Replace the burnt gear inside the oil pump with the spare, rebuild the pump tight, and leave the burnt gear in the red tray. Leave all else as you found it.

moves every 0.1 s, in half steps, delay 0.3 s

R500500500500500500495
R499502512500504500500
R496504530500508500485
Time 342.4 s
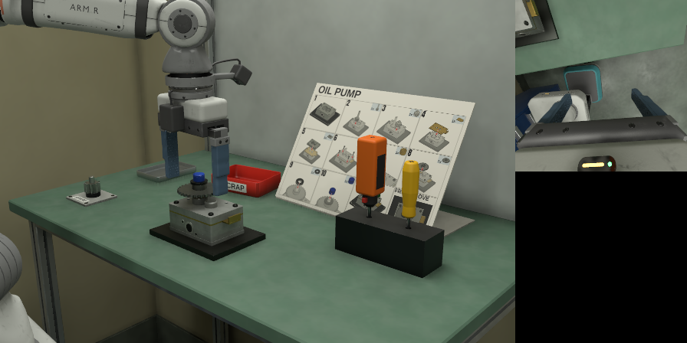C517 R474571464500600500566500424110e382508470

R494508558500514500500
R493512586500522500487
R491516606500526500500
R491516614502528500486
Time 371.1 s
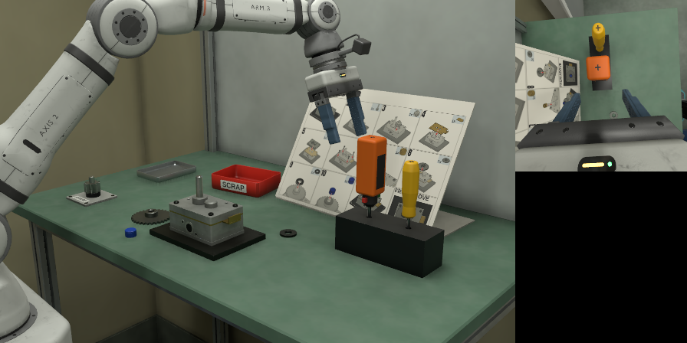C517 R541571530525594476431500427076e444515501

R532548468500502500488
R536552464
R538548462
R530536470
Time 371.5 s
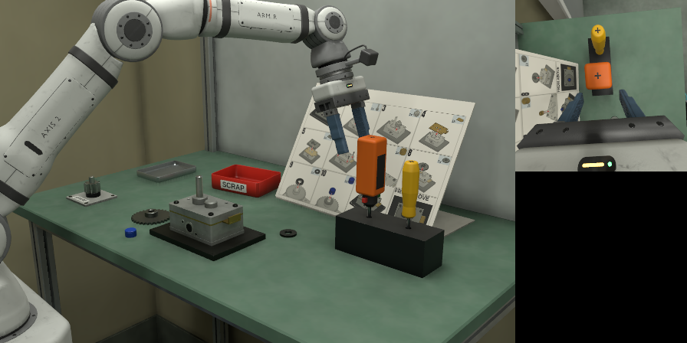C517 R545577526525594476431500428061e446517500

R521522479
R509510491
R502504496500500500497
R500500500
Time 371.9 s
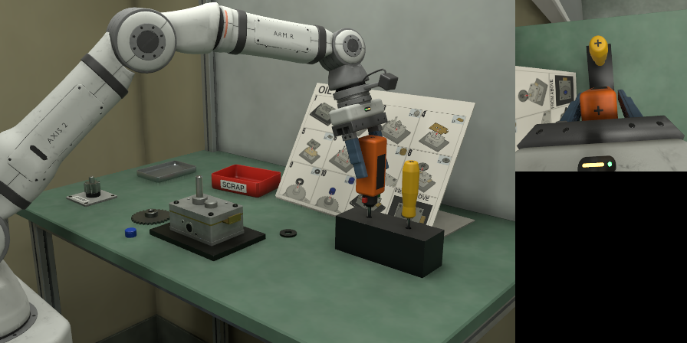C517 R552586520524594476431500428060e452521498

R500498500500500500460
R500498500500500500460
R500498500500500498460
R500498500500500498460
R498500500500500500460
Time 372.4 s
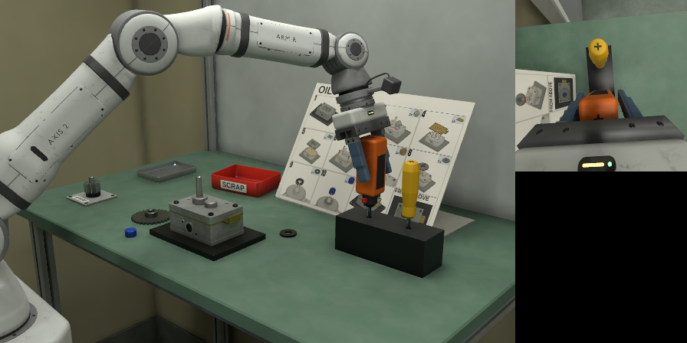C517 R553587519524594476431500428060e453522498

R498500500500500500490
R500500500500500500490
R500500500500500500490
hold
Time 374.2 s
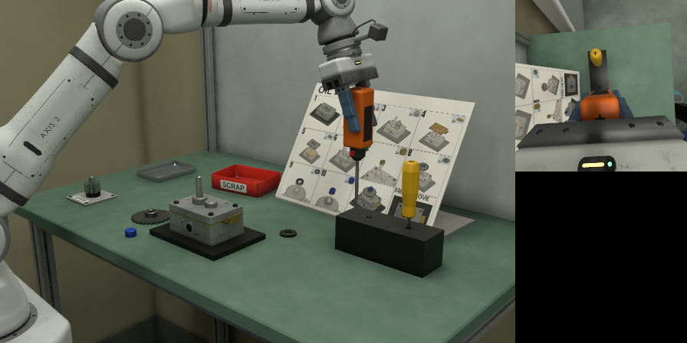C517 R544564521525594476431500428042e445514497

R388498531500500500500
R388498531
R388496531
R394498529
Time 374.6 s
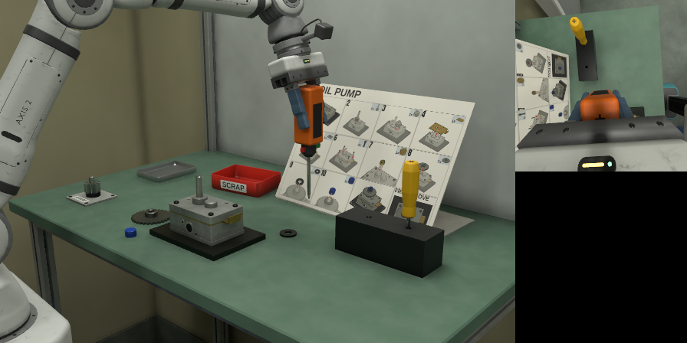C517 R522564528525594476431501428042e427502495

R404498526
R429500520
R455502513
R482504507
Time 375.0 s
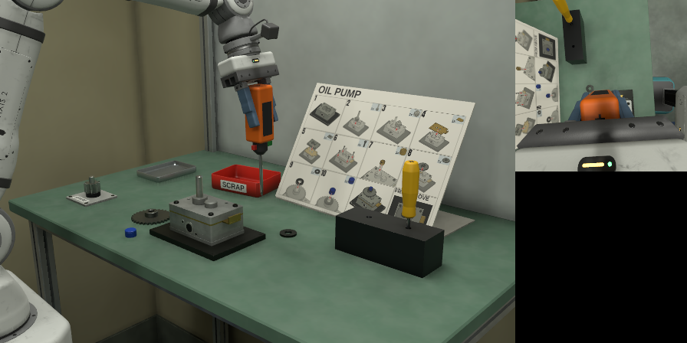C517 R499564534526594476431501428042e411496491

R494500502498500500500
hold
hold
hold
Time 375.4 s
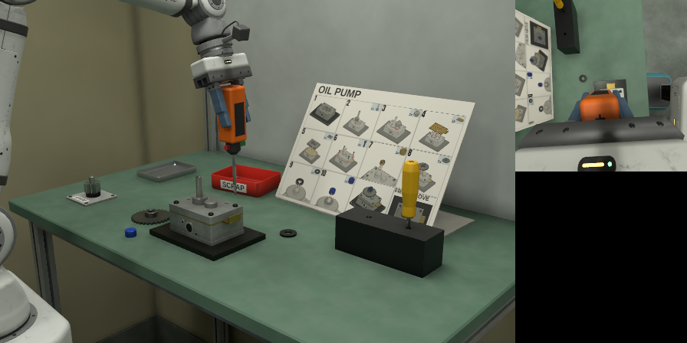C517 R488565537526594476431500428042e406494489

hold
R502512500502500502500
R504524500
R504526498
R500520500
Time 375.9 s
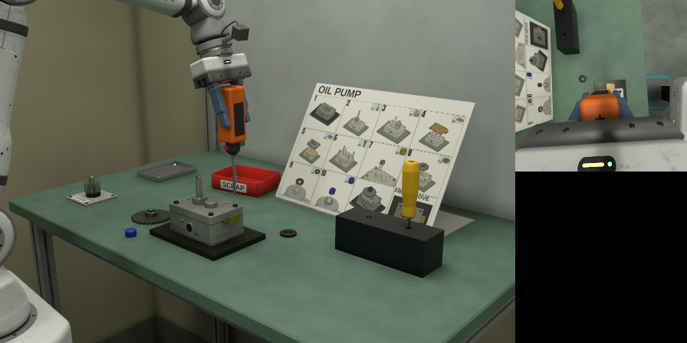C517 R488565537526593475431500428042e406494489

R498514500
R500512500
R500512500
R500514500
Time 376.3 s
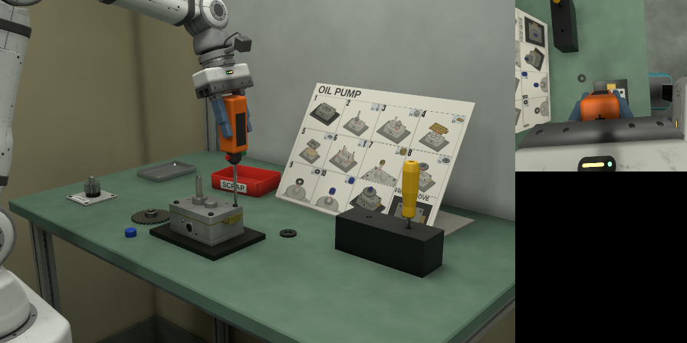C517 R488570537525594476431500428042e407494490

R502514500500500500500
hold
hold
hold
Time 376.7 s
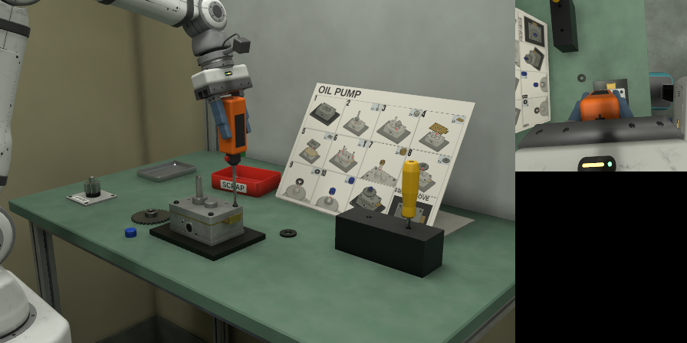C517 R488570537525594476431500428042e407494490

hold
R502514500
hold
R502514500
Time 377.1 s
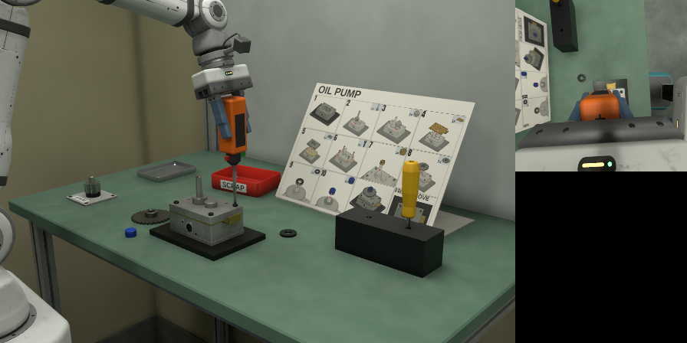C517 R488570537525594476431500428042e407494490

hold
R502514500
hold
R502514500
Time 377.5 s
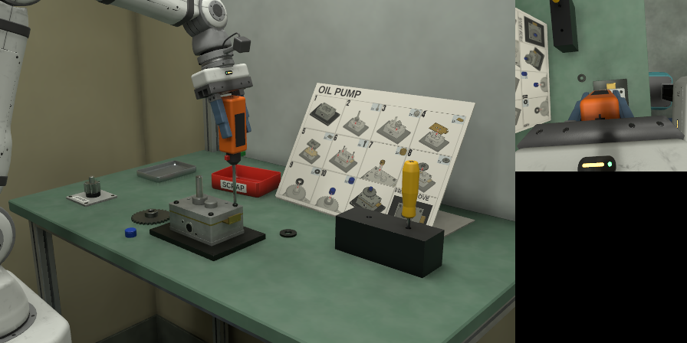C517 R488570537525594476431500428042e407494490

hold
hold
R502514500
R502514500
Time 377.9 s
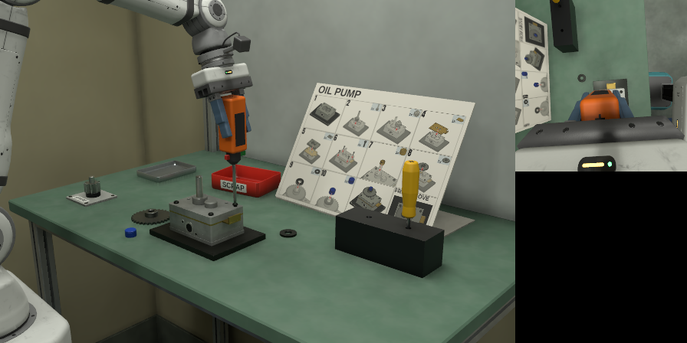C517 R488569537525594476431500428042e407494490

hold
R502514500
hold
hold
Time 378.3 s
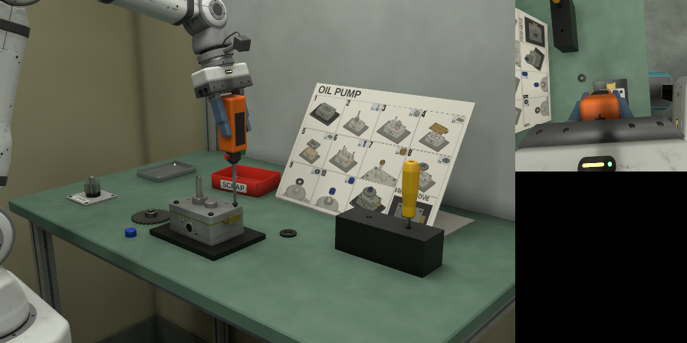C517 R488569537525594476431500428042e407494490

hold
hold
hold
R502516500
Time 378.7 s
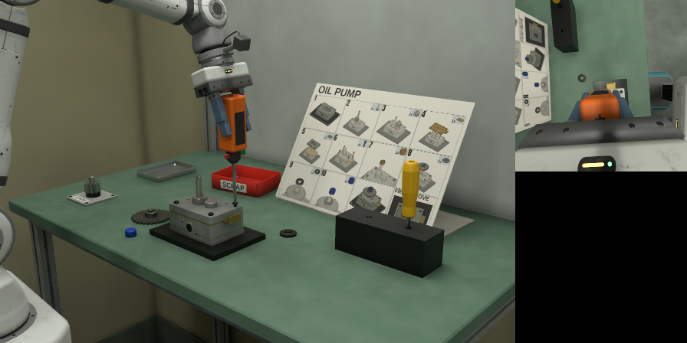C517 R488569537525594476431500428042e407494490

hold
hold
hold
hold
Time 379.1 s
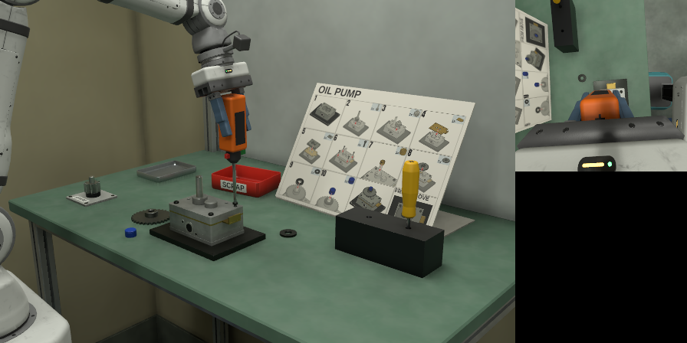C517 R488569537525594476431501428042e407494490

hold
hold
R502498500
R500482502
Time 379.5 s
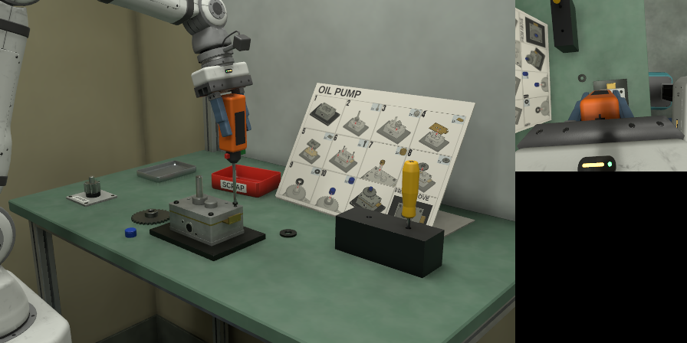C517 R488569537525594476431500428042e407494490

R489472511
R470472524
R449486547
R434496564
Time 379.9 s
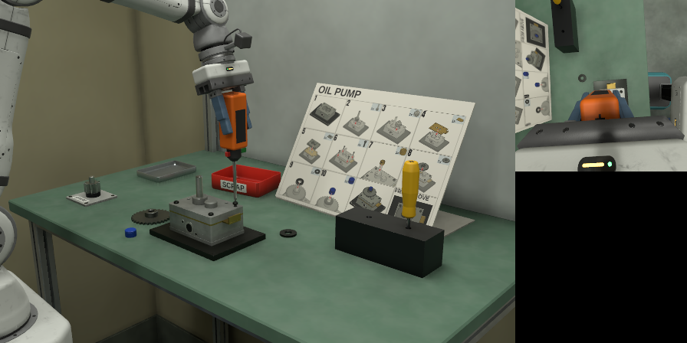C517 R488567537525594476431500428042e406494490

R430500568
R436500560
R457512541502500502500
R477522523
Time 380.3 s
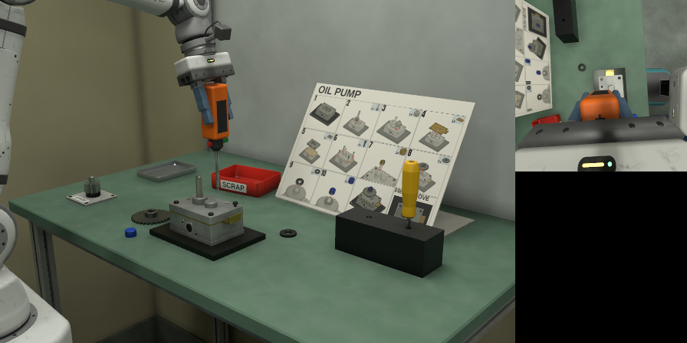C517 R477565548525594476431500428042e404494491

R492524507
R496520502
R498516500
R500512500
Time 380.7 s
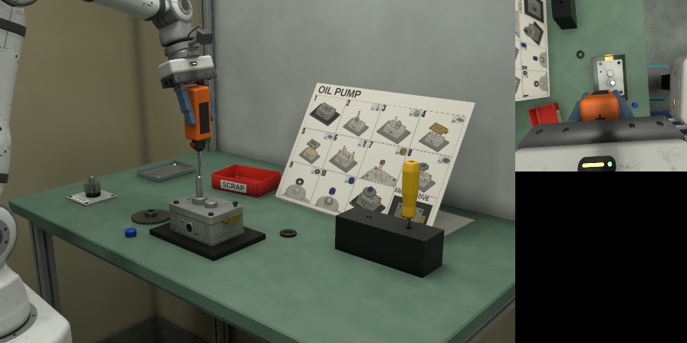C517 R470568555525594476431500428042e402494494

R500514500
R500516500
hold
hold
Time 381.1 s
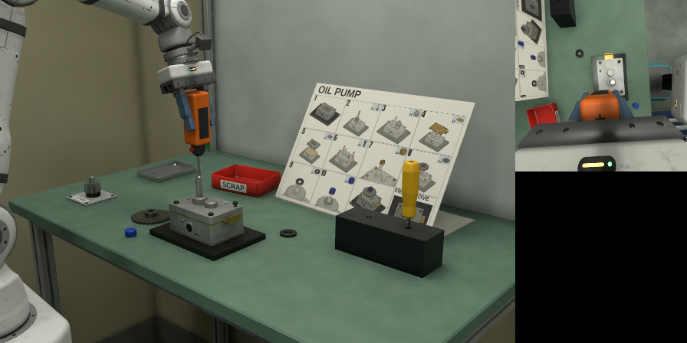C517 R469570555525594477431501428042e403495495

hold
hold
R502516502
hold
